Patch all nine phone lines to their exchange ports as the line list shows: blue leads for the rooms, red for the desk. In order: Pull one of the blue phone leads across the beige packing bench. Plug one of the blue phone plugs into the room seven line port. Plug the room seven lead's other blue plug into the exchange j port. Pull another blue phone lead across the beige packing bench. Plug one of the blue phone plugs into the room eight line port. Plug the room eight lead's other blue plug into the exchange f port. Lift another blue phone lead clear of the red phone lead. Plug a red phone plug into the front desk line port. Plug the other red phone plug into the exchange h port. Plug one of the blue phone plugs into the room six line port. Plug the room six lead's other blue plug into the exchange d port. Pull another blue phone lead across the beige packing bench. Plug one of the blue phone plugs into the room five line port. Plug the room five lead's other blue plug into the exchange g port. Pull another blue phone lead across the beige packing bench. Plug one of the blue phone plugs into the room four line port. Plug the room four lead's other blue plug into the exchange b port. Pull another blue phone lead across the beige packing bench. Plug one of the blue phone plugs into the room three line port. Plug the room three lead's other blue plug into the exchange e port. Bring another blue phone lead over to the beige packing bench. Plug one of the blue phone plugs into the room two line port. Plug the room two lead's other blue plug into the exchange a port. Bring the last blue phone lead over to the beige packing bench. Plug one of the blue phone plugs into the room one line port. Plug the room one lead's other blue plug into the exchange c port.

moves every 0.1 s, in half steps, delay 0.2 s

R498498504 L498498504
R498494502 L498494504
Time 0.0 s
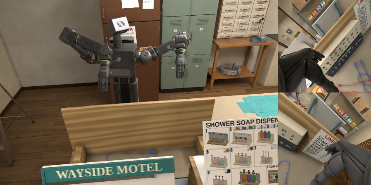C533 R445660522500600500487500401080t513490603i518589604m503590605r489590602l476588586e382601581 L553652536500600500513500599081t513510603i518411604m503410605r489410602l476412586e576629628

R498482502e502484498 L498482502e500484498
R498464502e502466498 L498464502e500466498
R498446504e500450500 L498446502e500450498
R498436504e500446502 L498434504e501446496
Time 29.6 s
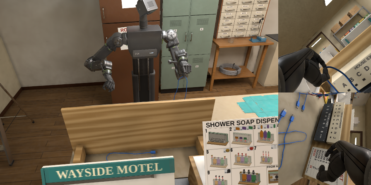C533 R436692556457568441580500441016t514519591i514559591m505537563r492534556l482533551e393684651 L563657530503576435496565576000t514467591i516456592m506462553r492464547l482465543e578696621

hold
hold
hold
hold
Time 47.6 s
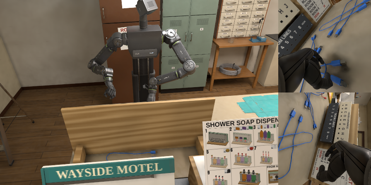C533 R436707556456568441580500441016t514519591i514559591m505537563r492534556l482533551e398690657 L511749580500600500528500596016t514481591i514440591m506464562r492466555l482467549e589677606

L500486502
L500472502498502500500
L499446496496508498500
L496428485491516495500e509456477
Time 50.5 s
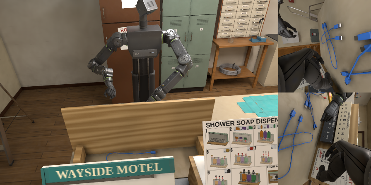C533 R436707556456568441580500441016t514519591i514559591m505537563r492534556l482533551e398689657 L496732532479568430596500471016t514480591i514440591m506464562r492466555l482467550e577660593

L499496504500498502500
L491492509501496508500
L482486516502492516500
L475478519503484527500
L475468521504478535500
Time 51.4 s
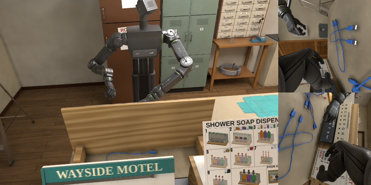C533 R436707556456568441580500441016t514519591i514559591m505537563r492534556l482533551e398689657 L491725536475565428597522487016t514480591i514440591m506464562r492466555l482467550e583671600

L610438488508440531500e558582598
L649442489509436521500e561574610
L684452497511436511500e564564619
L708460512512440500500e563552627
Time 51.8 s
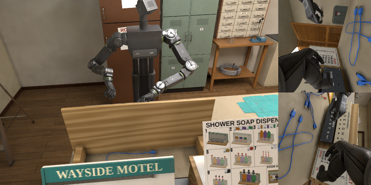C533 R436707556456568441580500441016t514519591i514559591m505537563r492534556l482533551e398689657 L504714535485565425589542519016t514480591i514440591m506464562r492466555l482467550e593683615

L720464530515446490500e562536629
L719466550514452482500e561520627
L709464569515460476500e557506622
L689460580516468470500e552494613
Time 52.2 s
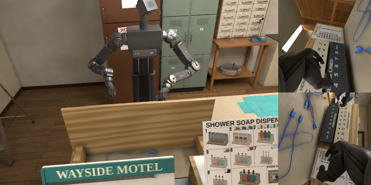C533 R436707556456568441580500441016t514519591i514559591m505537563r492534556l482533551e398689657 L539707537510571430577539551016t514480591i514440591m506464562r492466555l482467550e605690636

R500498502 L664456587514478466500e546484601
L636454588515486464500e541476588
L607456582513492463500e535472573
L582460571512496467500e527472556
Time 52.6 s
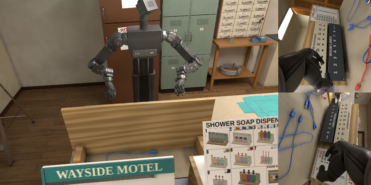C533 R436707556456568441580500441016t514519591i514559591m505537563r492534556l482533551e398689657 L572700551533573440572522566016t514480591i514440591m506464562r492466555l482467550e614687655

L559466558509498473500e521476541
L541474543509498479500e515482528
L523484527506500487500e508490515
L510492513e503496504
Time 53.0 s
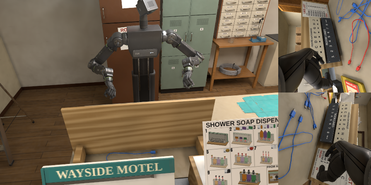C533 R436707556456568441580500441016t514519591i514559591m505537563r492534556l482533551e398689657 L586694563547569445573505569016t514480591i514440591m506464562r492466555l482467550e618683664

Le502500500
hold
hold
hold
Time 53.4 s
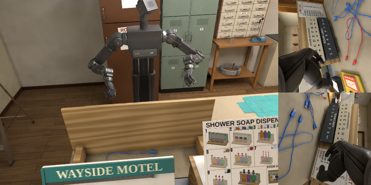C533 R436707556456568441580500441016t514519591i514559591m505537563r492534556l482533551e398690656 L588692565550568447573500569016t514480591i514440591m506464562r492466555l482467550e619682665

R502500500
R513504494500496500500
R531512482500494500500
R559526461498488500500
R586538442498484500500
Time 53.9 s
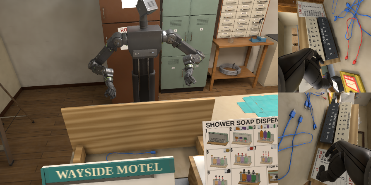C533 R438708555457568441581501442016t514519591i514559591m505537563r492534556l482533551e399691655 L588692565550568447573500569016t514480591i514440591m506464562r492466555l482467550e619682665

R608546429500478500500
R619550422500476498500
R623552421500474498500
R623552419498474498500
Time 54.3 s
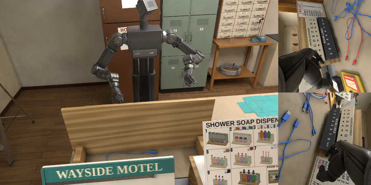C533 R455716543463568437587501451016t514519591i514559591m505537563r492534556l482533551e410697642 L588692565550568447573500569016t514480591i514440591m506464562r492466555l482467550e619682665

R623552419498474498500 L499498504
R623552421498474498500
R621554423500476500500
R616558426500476500500
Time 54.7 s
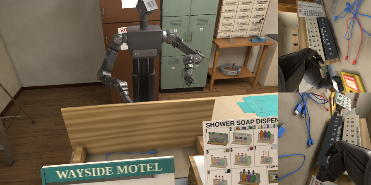C533 R477725528474568432593500464016t514519591i514559591m505537563r492534556l482533551e424700626 L588692565550568447573500569016t514480591i514440591m506464562r492466555l482467550e619682665

R594570439500482498500
R568578458498486498500
R535570478
R513552492
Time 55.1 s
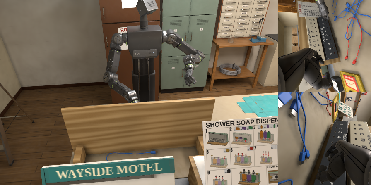C533 R495737517481568429597500475016t514519591i514559591m505537563r492534556l482533551e439698613 L588692565550568447573500569016t514480591i514440591m506464562r492466555l482467550e619682665

R502528500
hold
hold
hold
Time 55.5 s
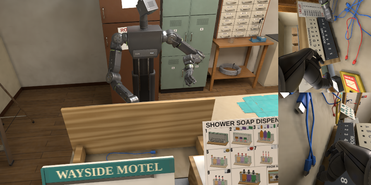C533 R497744515483568429597500476016t514519591i514559591m505537563r492534556l482533551e442697612 L588692565550568447573500569016t514480591i514440591m506464562r492466555l482467550e619682665

hold
hold
hold
R496500501
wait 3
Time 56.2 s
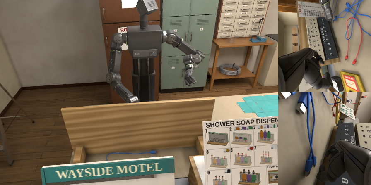C533 R496744515483568429597500476016t514519591i514559591m505537563r492534556l482533551e442697612 L588692565550568447573500569016t514480591i514440591m506464562r492466555l482467550e619682665

R497502494500498500500
R494508483
R492520467
R490530454502500500500
R489536456
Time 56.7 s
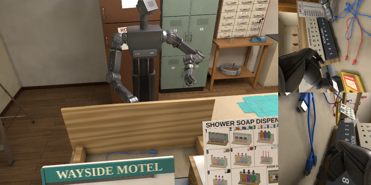C533 R496745514483568428597500477016t514519591i514559591m505537563r492534556l482533551e443695609 L588692565550568447573500569016t514480591i514440591m506464562r492466555l482467550e619682665

R488536468
R492528485
R493518495
hold
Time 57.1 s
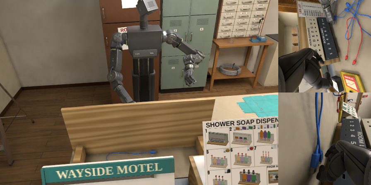C533 R495752506483569429597500477016t514519591i514559591m505537563r492534556l482533551e448689601 L588692565550568447573500569016t514480591i514440591m506464562r492466555l482467550e619682665

R498502502
hold
Rt501503500i500498500
R498500504t501505500i500496500
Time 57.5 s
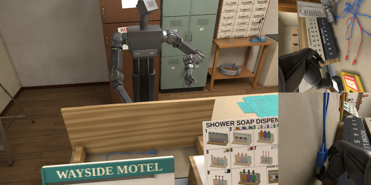C533 R494753506483568429597500477016t513519590i514559591m505537563r492534556l482533551e449687599 L588692565550568447573500569016t514480591i514440591m506464562r492466555l482467550e619682665

hold
Ri500496500
Ri500496500
Rt501502500i501496500
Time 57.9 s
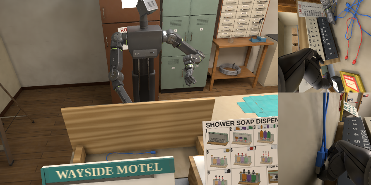C533 R494753506483568429597500477010t514524590i514556591m505537563r492534556l482533551e449687599 L588692565550568447573500569016t514480591i514440591m506464562r492466555l482467550e619682665

Rt501502500i501496500
Rt501503500i501496500
Ri500496500
Rt500503500i500496500
Ri500496500
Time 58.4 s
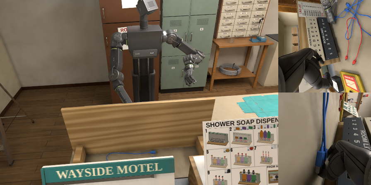C533 R494753506483568429597500477005t514526590i515552591m505537563r492534556l482533551e449687599 L588692565550568447573500569016t514480591i514440591m506464562r492466555l482467550e619682665

hold
hold
Rt501506497i501493497m500500499r500500499l500500499
Rt502514491i503486491m500500497r500500497l501500498
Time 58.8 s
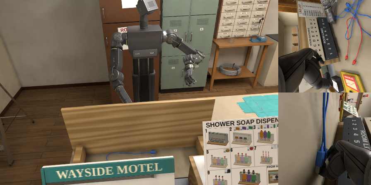C533 R494753506483568429597500477003t514528591i515550591m505537563r492534556l482533551e449687599 L588692565550568447573500569016t514480591i514440591m506464562r492466555l482467550e619682665

Rt503519488i504481487
Rt503517490i504484489m500500497l501500498
Rt503516492i503483490m500500497r500500498l501500498
Ri503484491r500500498
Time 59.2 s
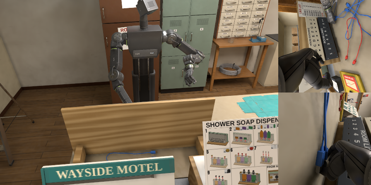C533 R494753506483569429597500477000t514531588i516548590m505537560r492534553l483533548e449687599 L588692565550568447573500569016t514480591i514440591m506464562r492466555l482467550e619682665

Rt503514492i503485491m500500497r500500498l500500498
Rt503513493i503486492r500500498l500500498
Rt502512494i502487492m500500497r500500498
Rt502511495i502488493r500500498l500500498
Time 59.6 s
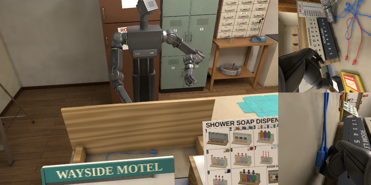C533 R494753506483569429597500477000t514530589i516548591m506537556r492534551l482533546e449687599 L588692565550568447573500569016t514480591i514440591m506464562r492466555l482467550e619682665

R504500502t502510495i502489494m500500498r500500498
R510500501m500501498r500501498l500501498
R524502501500500500500
R536502499t502510496i499491495
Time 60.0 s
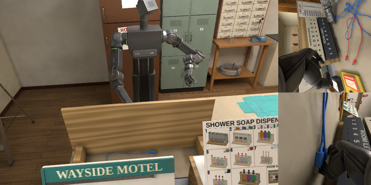C533 R495753505483568429597500477000t514530589i518547590m506537554r492534549l482533544e450687599 L588692565550568447573500569016t514480591i514440591m506464562r492466555l482467550e619682665

R545504496i499492496r500501499l500501499
R543502491t503511495e584474486
R532496486498502502500t503507497i501496498e592470489
R525498493t502505498i500497499l500501500e590468491
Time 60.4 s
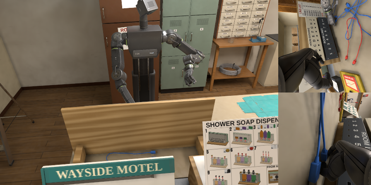C533 R501753504483568429597500477001t513529590i516547590m506538553r492535547l482534543e459684597 L588692565550568447573500569016t514480591i514440591m506464562r492466555l482467550e619682665

R518502504500500500500t500502499i500498499e563474494
R511504509t499500500i500499499l500499500e535484496
Rt499499500i500500499l500499500e514492500
Rt500499500i500501500
